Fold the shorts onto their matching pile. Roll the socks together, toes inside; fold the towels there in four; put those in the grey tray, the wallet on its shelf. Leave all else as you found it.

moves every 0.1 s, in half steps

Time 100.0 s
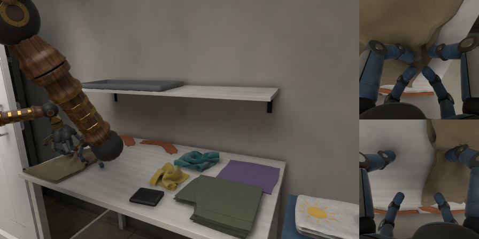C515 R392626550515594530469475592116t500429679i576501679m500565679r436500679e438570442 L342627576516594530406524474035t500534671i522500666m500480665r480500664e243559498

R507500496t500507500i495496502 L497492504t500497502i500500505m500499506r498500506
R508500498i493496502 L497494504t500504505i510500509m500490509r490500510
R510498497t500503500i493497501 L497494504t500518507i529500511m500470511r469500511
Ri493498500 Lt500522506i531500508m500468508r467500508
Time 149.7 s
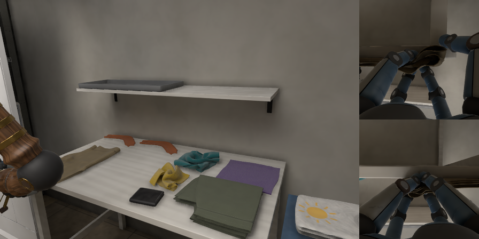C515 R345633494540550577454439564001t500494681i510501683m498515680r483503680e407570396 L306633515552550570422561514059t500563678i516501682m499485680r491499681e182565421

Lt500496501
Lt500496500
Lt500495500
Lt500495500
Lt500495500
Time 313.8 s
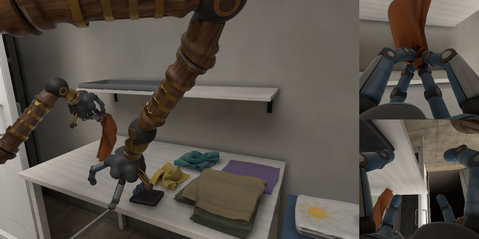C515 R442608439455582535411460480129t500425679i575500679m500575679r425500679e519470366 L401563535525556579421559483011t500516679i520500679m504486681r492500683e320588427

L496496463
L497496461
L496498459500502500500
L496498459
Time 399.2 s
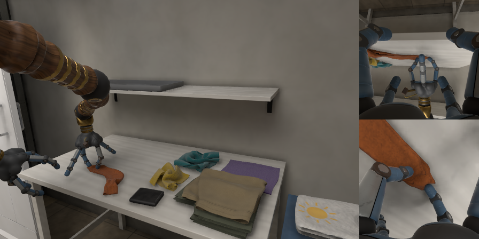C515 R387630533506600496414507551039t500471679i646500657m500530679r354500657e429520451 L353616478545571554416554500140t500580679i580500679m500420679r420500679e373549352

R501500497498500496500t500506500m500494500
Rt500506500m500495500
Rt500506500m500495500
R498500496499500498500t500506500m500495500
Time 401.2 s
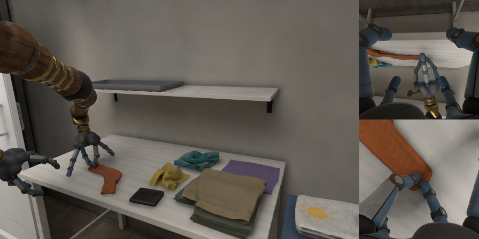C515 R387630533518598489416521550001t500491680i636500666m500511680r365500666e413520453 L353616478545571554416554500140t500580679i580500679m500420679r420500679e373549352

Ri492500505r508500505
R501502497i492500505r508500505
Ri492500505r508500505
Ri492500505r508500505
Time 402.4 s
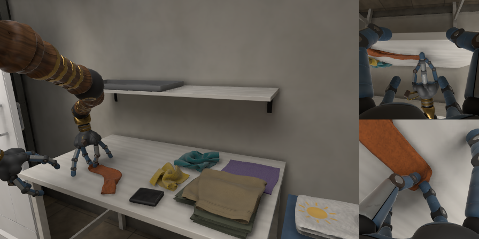C515 R387628533511599494415513551001t500491680i616500677m500511680r384500677e423519452 L353616478545571554416554500140t500580679i580500679m500420679r420500679e373549352

R506480494508500516500r501500500
R506480494508500516500
R506482494508500516500
R505482493509500518500
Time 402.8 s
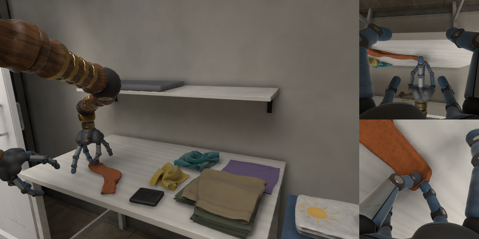C515 R388624532500600501414499551001t500491680i616500677m500512680r385500677e438518449 L353616478545571554416554500140t500580679i580500679m500420679r420500679e373549352

R509480491510500519500
R513480491511500521500e573504470
R515482490511500521500
R515482490512500523500t500516491
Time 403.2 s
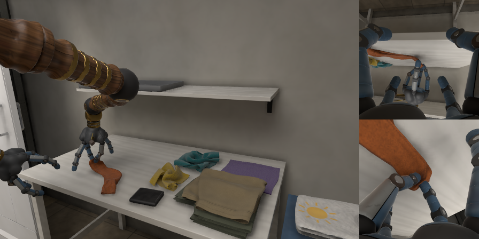C515 R390620531485598510416482550001t500491680i616500677m500512680r385500677e455519443 L353616478545571554416554500140t500580679i580500679m500420679r420500679e373549352

R514486488512500523500
R516494487511500521500
R517498489513500520500
R518500488514500522500
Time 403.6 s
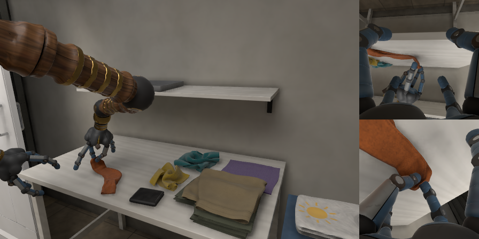C515 R394619529469593519420464548001t500492680i616500677m501512680r385500677e468525432 L353616478545571554416554500140t500580679i580500679m500420679r420500679e373549352

R518502486512498523500e543534445
R518502486512500523500
R518502488513500520500
R518504488512500518500
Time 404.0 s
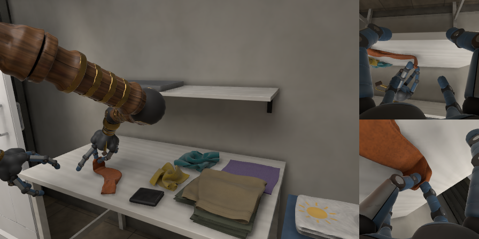C515 R398619527455585528427447543001t500492680i616500677m501513681r385500677e477533420 L353616478545571554416554500140t500580679i580500679m500420679r420500679e373549352

R514504488510500519500
R512504489509500518500
R510508490508500516500
R511512492508500516500
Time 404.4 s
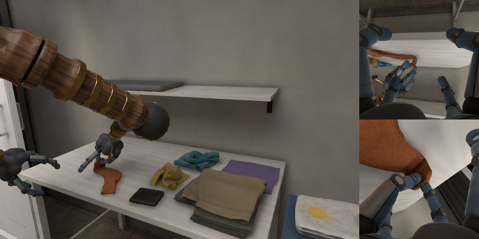C515 R400620525445577533434436539001t500492680i616500677m501513681r385500677e480541410 L353616478545571554416554500140t500580679i580500679m500420679r420500679e373549352

R511514492509500513500
R509516491508500511500e496530471
R508518494508500511500e491530475
R506516494506500511500e488530477
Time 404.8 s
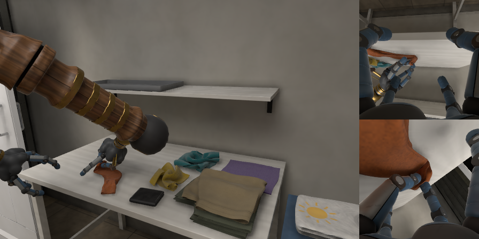C515 R403624524438568538441427535001t500493680i616500677m501513681r385500677e479549402 L353616478545571554416554500140t500580679i580500679m500420679r420500679e373549352

R503508496504502507500e492518489
R499502498e498504496
Re499500503
hold
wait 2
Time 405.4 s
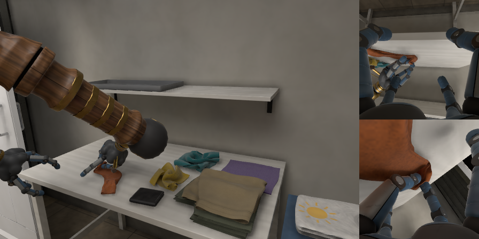C515 R403625524436567539443425534001t500493680i616500677m501513681r385500677e479551400 L353616478545571554416554500140t500580679i580500679m500420679r420500679e373549352

R496498500
R496498500499498498500
hold
R497498499500500500500
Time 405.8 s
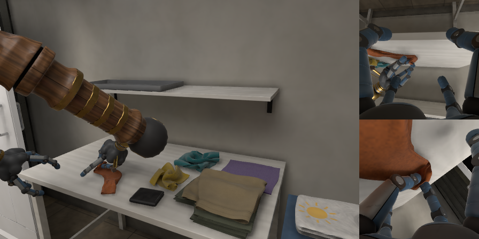C515 R403625524436567538442426534001t500493680i616500677m501513681r385500677e478550401 L353616478545571554416554500140t500580679i580500679m500420679r420500679e374549352

hold
hold
R495498498t500513492i501500499m499479487r498500499
R493498499t500500497i512500494m499492493r488500494
R495496498494500494500t500484499i517500491m500511497r483500491
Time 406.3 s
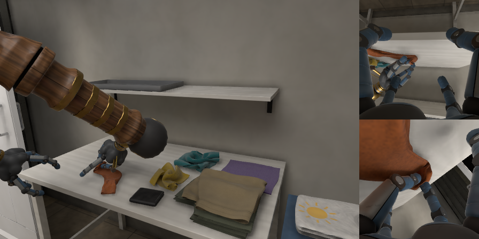C515 R402625524436567538442426534001t500492679i618500675m500513680r382500676e478550401 L353616478545571554416554500140t500580679i580500679m500420679r420500679e374549352

R499494498491500487500t500476500i523500486m500520499r478500486
R499494498489500479500t500476500i516500489m500522501r484500489
R498494496485500472500t500488500i514500489m500514501r487500490
R501494497481500469500m500505500r492500494
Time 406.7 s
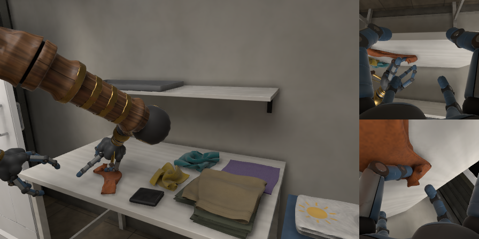C515 R403625523445577533434436539043t500468679i640500663m500531678r361500663e481541409 L353616478545571554416554500140t500580679i580500679m500420679r420500679e374549352

R501496497481498469500r495500496
R499496498482498471500t500501500e483442566
R501498497482500471500
R501498497485500476500
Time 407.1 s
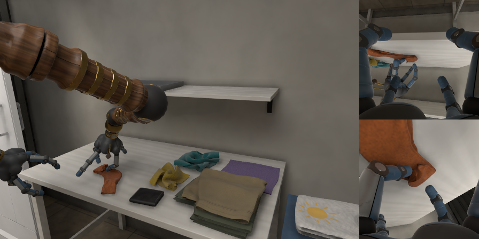C515 R404625522463591522422458546046t500467679i646500657m500533678r355500658e478529422 L353616478545571554416554500140t500580679i580500679m500420679r420500679e374549352

R501498497491500482500
R503496496493500488500
R504498495494500489500
R504498495495500491500
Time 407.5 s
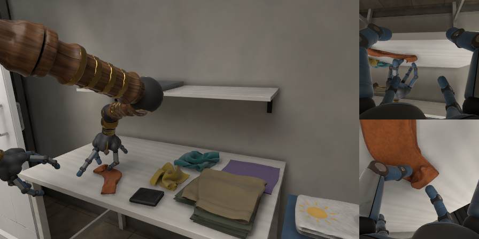C515 R405625522476596515418472549046t500467679i646500657m500533678r354500658e475525427 L353616478545571554416554500140t500580679i580500679m500420679r420500679e374549352

R504498495496500493500
R503498496497500495500
R502500495497500495500
hold
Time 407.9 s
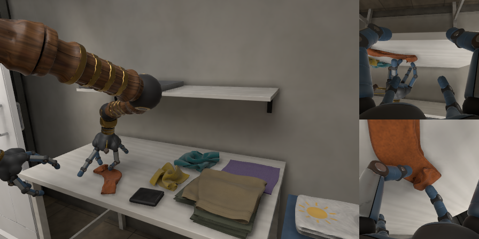C515 R407625521480597512417477550046t500467679i646500657m500533678r354500658e474523429 L353616478545571554416554500140t500580679i580500679m500420679r420500679e374549352

hold
R499498498499500498500
hold
hold
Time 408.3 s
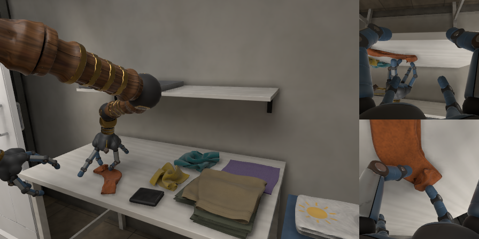C515 R407625521481598512416478550046t500467679i646500657m500533678r354500658e474523429 L353616478545571554416554500140t500580679i580500679m500420679r420500679e374549352

hold
hold
R497490499494498492500t500504500m500496500
R497482499489498483500
R496480500488500482500t500504500e463466542
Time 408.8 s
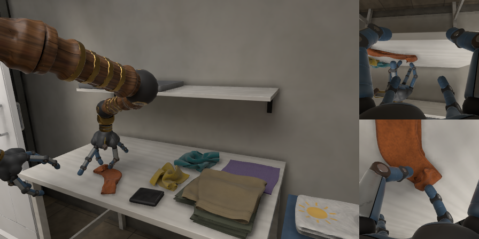C515 R407623520488599506415487550039t500471679i646500657m500530678r354500658e471520433 L353616478545571554416554500140t500580679i580500679m500420679r420500679e374549352

R494484501488500482500t500501500m500499500
R493488504491500482500t500503499i498500501m500496499r501500501
R488492504492500486500t500501500i500499500m500499500r499500500
R484492508493500488500t500502499i500500501m500498499r500500501
